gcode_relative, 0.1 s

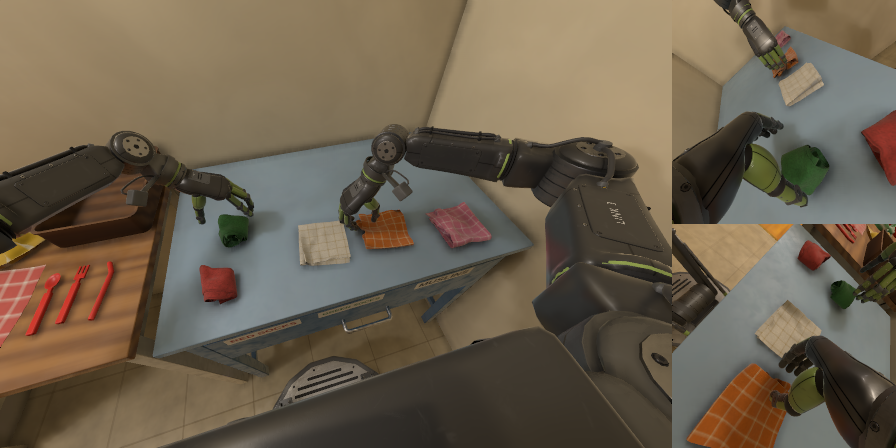R 446 -191 885, -2 -31 -95, 4 95 -31, 38, tips 15 21 124, 21 73 126, 4 73 126, -12 74 121, -28 76 109. L 537 153 911, -1 1 -100, 0 100 1, 96, tips 15 12 123, 21 -106 124, 4 -107 125, -12 -107 122, -28 -103 103. Base. Head -15 52. Camera 96 -20 1369, 59 -16 -79, -26 -97 0

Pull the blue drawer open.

T1 G91 G1 X-2.5 Y0.0 Z5.5 A0.9 B0.0 C-1.5 S37.6
